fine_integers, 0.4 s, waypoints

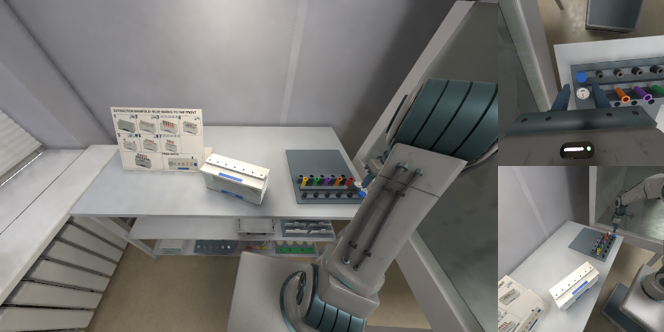R 464 -240 113, 0 0 -100, -17 98 0, 42. Base. Camera 2 164 641, 67 12 -74, 17 -98 0
46422,-23954,11313,2721,-31272,10,4185,0,0,0

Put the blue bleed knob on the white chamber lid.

46297,-23828,5023,2716,-31273,11,4185,2,4,1
